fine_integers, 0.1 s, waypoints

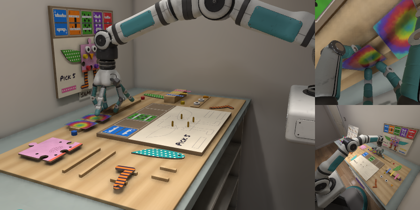R 783 22 34, 2 0 -100, 100 -4 2, 41, tips 0 -32 147, 113 -37 129, 14 22 146, -15 23 147, -111 -36 131. Base. Camera 171 903 336, 40 -88 -27, -91 -42 0
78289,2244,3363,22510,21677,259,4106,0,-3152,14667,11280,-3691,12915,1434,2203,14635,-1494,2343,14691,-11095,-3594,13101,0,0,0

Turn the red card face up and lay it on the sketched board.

78397,2233,4123,21732,20990,1649,1054,0,-1133,13797,10262,-3316,13809,816,1153,13987,-895,1223,13985,-10213,-3339,13858,9,9,-2
